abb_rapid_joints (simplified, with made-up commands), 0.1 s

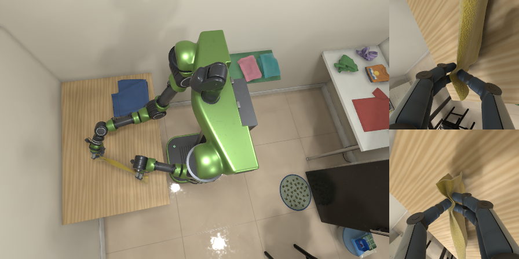R joints -11 21 70 48 -51 120, 666 -18 125, 19 25 -95, -57 -76 -32, 0, tips 0 -13 143, 12 4 145, -12 4 145. L joints -20 -10 112 5 -103 74, 419 171 125, 35 46 -82, -49 -66 -58, 0, tips 0 12 143, 12 -4 146, -12 -3 145. Torso joints 748. Base. Camera 205 300 1524, -13 -27 -95, -98 18 9
T_ROB_R: MoveAbsJ [-10.5,20.6,69.7,47.5,-51.1,120.0], v10, fine, tool0;
T_ROB_R: g_MoveTo 0.0;
T_ROB_R: Set_thumb [0.0,-12.8,143.5];
T_ROB_R: Set_index [11.5,3.9,145.5];
T_ROB_R: Set_middle [-11.5,3.6,144.9];
T_ROB_L: MoveAbsJ [-19.9,-10.4,112.4,4.8,-103.2,74.1], v10, fine, tool0;
T_ROB_L: g_MoveTo 0.0;
T_ROB_L: Set_thumb [0.0,12.3,142.9];
T_ROB_L: Set_index [11.5,-4.0,146.4];
T_ROB_L: Set_middle [-11.5,-3.1,145.3];
Set_torso [747.9];
Set_base [0.0,0.0,0.0];

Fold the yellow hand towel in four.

T_ROB_R: MoveAbsJ [-7.5,16.6,73.1,52.9,-51.9,115.1], v300, fine, tool0;
T_ROB_R: Set_thumb [0.0,14.9,127.3];
T_ROB_R: Set_index [11.5,-18.8,132.6];
T_ROB_R: Set_middle [-11.5,-17.4,133.2];
T_ROB_L: MoveAbsJ [-25.6,-11.7,112.3,3.3,-100.9,79.4], v300, fine, tool0;
T_ROB_L: Set_thumb [0.0,-14.7,127.1];
T_ROB_L: Set_index [11.5,20.9,131.7];
T_ROB_L: Set_middle [-11.5,18.8,132.3];
